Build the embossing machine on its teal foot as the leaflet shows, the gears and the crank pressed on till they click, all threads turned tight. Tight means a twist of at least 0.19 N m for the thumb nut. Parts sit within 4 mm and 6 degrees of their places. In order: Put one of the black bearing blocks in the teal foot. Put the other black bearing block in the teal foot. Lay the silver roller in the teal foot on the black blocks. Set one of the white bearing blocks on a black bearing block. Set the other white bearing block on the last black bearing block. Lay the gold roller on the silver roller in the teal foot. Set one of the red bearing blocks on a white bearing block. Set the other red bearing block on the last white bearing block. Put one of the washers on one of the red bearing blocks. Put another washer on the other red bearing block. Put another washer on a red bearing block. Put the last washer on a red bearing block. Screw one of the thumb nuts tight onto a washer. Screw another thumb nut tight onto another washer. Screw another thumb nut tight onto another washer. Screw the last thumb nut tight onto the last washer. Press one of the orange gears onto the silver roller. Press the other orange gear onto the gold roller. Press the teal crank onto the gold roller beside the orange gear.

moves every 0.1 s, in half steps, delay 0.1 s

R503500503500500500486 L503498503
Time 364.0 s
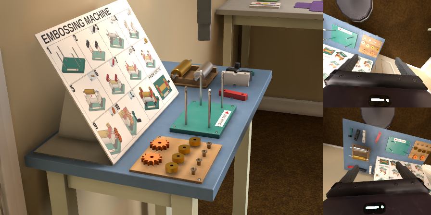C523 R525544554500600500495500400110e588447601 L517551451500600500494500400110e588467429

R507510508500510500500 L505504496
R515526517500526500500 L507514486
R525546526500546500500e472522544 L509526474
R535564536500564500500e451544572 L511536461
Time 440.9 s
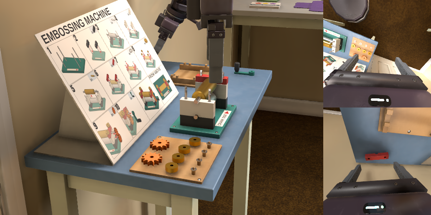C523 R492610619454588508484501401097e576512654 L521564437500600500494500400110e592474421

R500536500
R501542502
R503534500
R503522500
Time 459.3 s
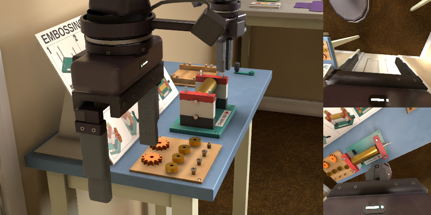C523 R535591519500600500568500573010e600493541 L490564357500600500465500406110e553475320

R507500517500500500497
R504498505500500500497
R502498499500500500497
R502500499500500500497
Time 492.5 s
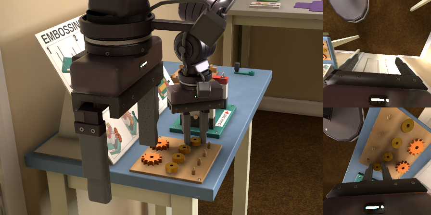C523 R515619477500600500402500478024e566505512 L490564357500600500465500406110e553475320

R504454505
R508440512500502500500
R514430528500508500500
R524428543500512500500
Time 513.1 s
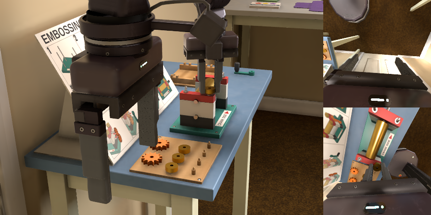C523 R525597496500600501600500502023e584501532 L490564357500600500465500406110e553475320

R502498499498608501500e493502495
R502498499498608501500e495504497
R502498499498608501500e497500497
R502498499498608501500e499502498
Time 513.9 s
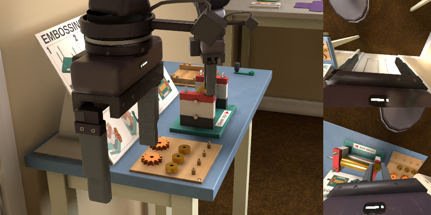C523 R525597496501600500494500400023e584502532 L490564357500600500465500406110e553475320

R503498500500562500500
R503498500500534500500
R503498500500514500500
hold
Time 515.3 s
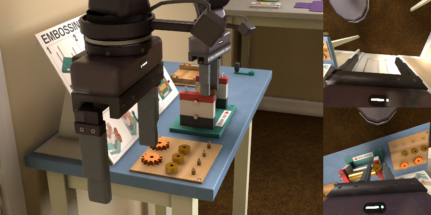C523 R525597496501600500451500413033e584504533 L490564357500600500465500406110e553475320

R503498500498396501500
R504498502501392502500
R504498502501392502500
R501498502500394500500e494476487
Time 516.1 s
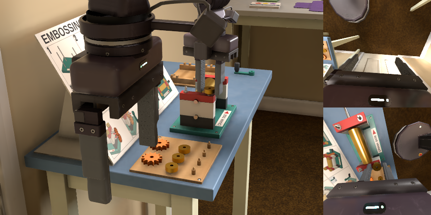C523 R525597496500600500589500455033e583496530 L490564357500600500465500406110e553475320

R504498502500394500500e496490493
R503498500500392500500e497498497
R503500500500392500500e497506500
R503500500500392500500
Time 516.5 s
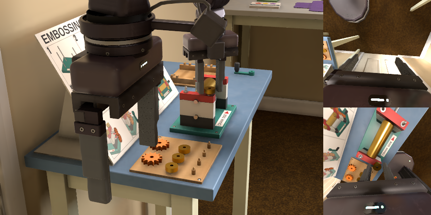C523 R525596496500600500594500535033e583492528 L490564357500600500465500406110e553475320

R504500502500392500500e497504500
R503498500498394501500
R501498502498394501500e497506500
R501498502500392500500
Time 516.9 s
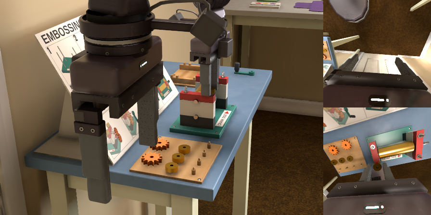C523 R525597496500600500539500592033e583492529 L490564357500600500465500406110e553475320

R504500502500392500500e496504498
R503498500500392500500
R504500502500392500500e497506500
R503498500498394501500
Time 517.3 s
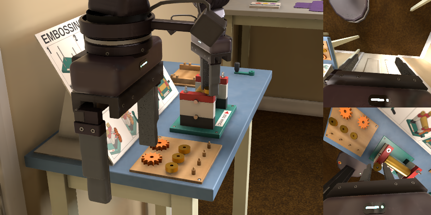C523 R525597496500600500458500591033e582492528 L490564357500600500465500406110e553474320

R503500503498394501500e499502498
R501498502500392500500e495504497
R503498500500392500500e496506498
R503500500500396500500
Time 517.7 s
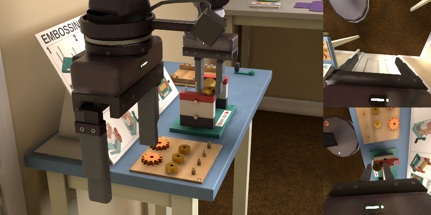C523 R524596496500600500405500531033e583492529 L490564357500600500465500406110e553475320

R504500502500422500500
R503498500500452500500
R501498502500478500500
hold
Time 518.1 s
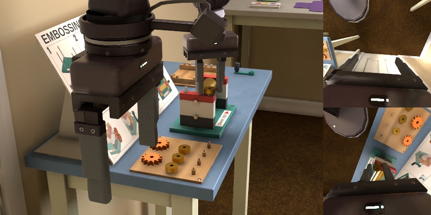C523 R525597496501600500402501480033e582491527 L490564356500600500465500406110e553475320

hold
R503500500500500500484
hold
hold
R504498502
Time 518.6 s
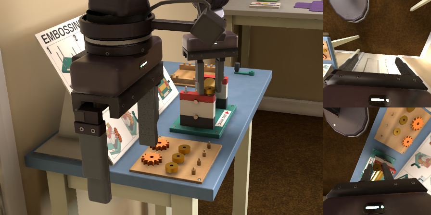C523 R525597496501600500402501480024e582490527 L490564357500600500465500406110e553475320

hold
hold
R503498500500508503492
R503498500500546503500
R503498500500586500500
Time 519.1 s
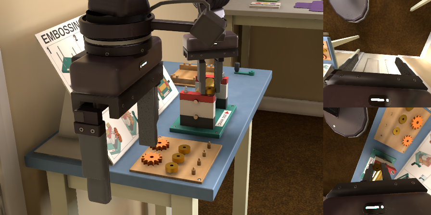C523 R525597496500600500401500487023e582491527 L490564357500600500465500406110e553475320

R503498500498604501500
R503498500498608501500
R503498500500608500500
R503498500500608500500
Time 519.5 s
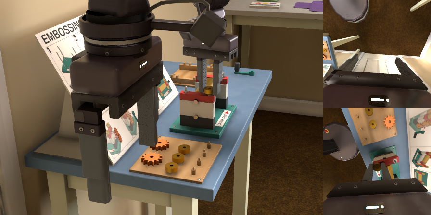C523 R524597496500600500421500561023e583496530 L490564357500600500465500406110e553475320

R503498500500608500500e498518504
R503498500500608500500
R503498500500606500500
R503498500500608500500e496506498
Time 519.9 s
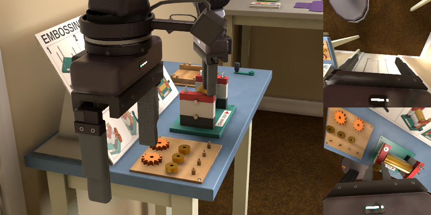C523 R524597496500600500491500600023e584501532 L490564357500600500465500406110e553475320

R504498499500608500500e497496497
R504498499500608500500e496496495
R504498499500608500500e499498498
R504498499500606500500
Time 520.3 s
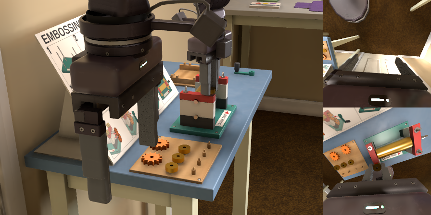C523 R524597496500600500567500574023e584501532 L490564357500600500465500406110e553475320

R504498499500608500500e493504495
R504498499500608500500e493502495
R504498499500608500500e495494494
R503498497500608500500
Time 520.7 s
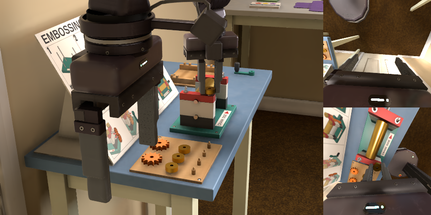C523 R525597496500600500600500501023e584502533 L490564357500600500465500406110e553474320

R502498499500608500500e497498497
R502498499500608500500e496494495
R502498499500608500500
R502498499500608500500e495504497
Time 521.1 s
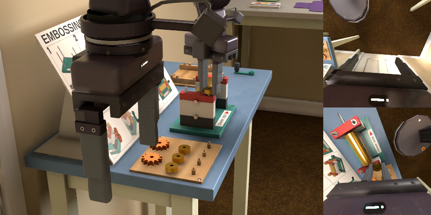C523 R525597496500600500569500427023e584501532 L490564357500600500465500406110e553475320

R502498499500608500500e499498498
R502498499500608500500e496496495
R502498499500608500500e496504498
R502498499500602500500
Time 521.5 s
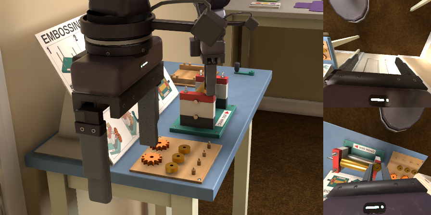C523 R525597496500600500493500400023e584501532 L490564357500600500465500406110e553475320

R503498500500578500500
R503498500500550500500e500504500
R501498502500524500500
hold
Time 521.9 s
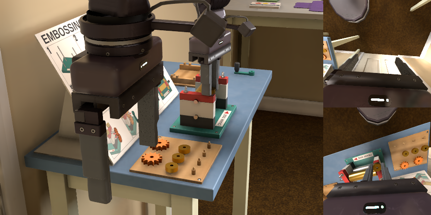C523 R525597496500600500445500416023e584503533 L490564357500600500465500406110e553475320

hold
hold
R501498502500500500510
hold
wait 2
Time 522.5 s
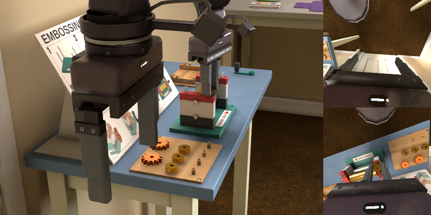C523 R525597496500600500444500417023e584503533 L490564357500600500465500406110e553475320

R503498500
hold
R503500500500492500500
R504500502500454500500
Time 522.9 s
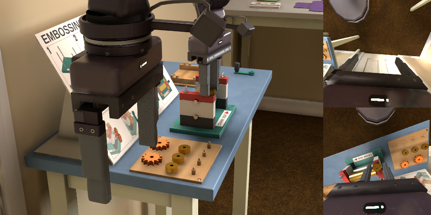C523 R525597496501600500445500417033e584503533 L490564357500600500465500406110e553475320

R504498502500414500500
R503498500500396500500e495480491
R503500500498392501500
R501498502498392501500
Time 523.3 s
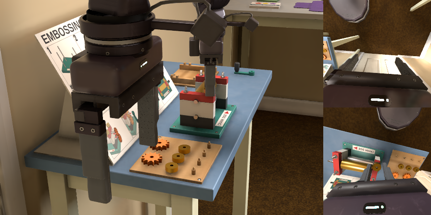C523 R525597496500600500506500400033e583500532 L490564357500600500465500406110e553475320

R503498503500394500500e494476487
R503498500501394502500
R503500500501392502500
R504500502500392500500e492478485
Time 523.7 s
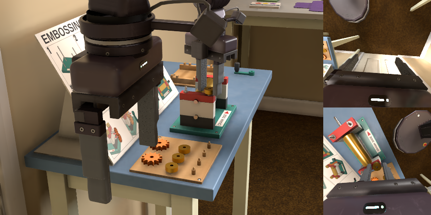C523 R525597495500600500577500437033e583496530 L490564357500600500465500406110e553475320

R504498502500392500500e495490491
R501498502500392500500
R503500503500394500500e496504498
R501498502500394500500
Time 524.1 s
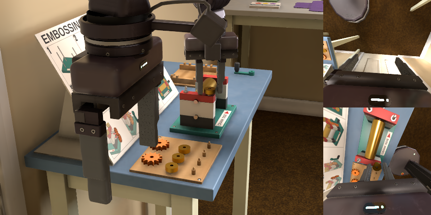C523 R525597496500600500599500514033e583492528 L490564357500600500465500406110e553475320

R503500500500392500500e497504500
R503498500500392500500
R504500502500394500500e500502500
R503498500498392501500
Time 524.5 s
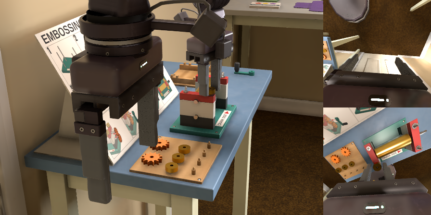C523 R525597496500600500557499582033e582492528 L490564357500600500465500406110e553474320

R503498500500392500500e498506501
R501498502500392500500
R503500503500392500500e497504500
R503500500500392500500
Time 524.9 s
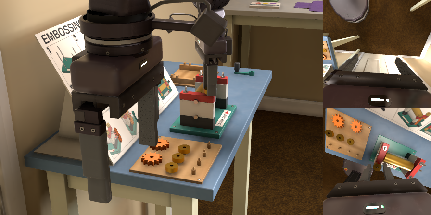C523 R525597496500600500478500598033e582492528 L490564357500600500465500406110e553475320

R503500500500392500500e497506500
R503498500498394501500
R504498502500394500500e499500498
R503498500500392500500e495504497
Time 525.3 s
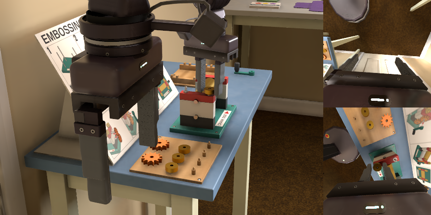C523 R525597496500600500414500551033e583492528 L490564357500600500465500406110e553475320

R503500500500396500500e497506500
R503500503500422500500
R503498503500452500500
R501498502500478500500
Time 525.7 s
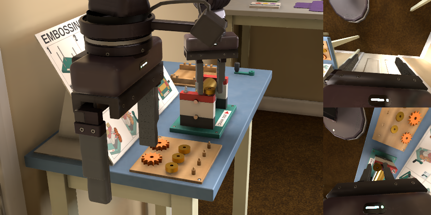C523 R525597496500600500401500486033e583492528 L490564357500600500465500406110e553475320

hold
hold
R503498500500500500484
hold
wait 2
